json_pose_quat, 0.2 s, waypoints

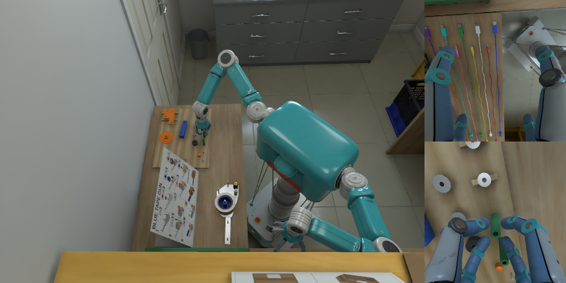R 210 -529 65, -1 1 -100, 21 98 1, 26, tips 0 -19 123, 20 0 123, 0 20 123, -20 0 123. L 390 234 305, 0 0 -100, 0 -100 0, 126, tips 0 73 123, 73 0 123, 0 -73 123, -73 0 123. Camera 774 310 1476, -33 -44 -83, -75 66 -5
{"right": {"position": [0.210, -0.529, 0.065], "rotation": [0.005, -0.106, -0.994, -0.005], "gripper": 0.026, "thumb": [0.000, -0.019, 0.123], "index": [0.020, 0.000, 0.123], "middle": [0.000, 0.020, 0.123], "ring": [-0.020, 0.000, 0.123]}, "left": {"position": [0.390, 0.234, 0.305], "rotation": [0.001, 1.000, 0.000, 0.001], "gripper": 0.126, "thumb": [0.000, 0.073, 0.123], "index": [0.073, 0.000, 0.123], "middle": [0.000, -0.073, 0.123], "ring": [-0.073, 0.000, 0.123]}}

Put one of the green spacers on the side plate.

{"right": {"position": [0.210, -0.529, 0.061], "rotation": [0.004, -0.106, -0.994, -0.004], "middle": [0.000, 0.021, 0.123]}, "left": {"rotation": [0.001, 1.000, -0.001, 0.001]}}
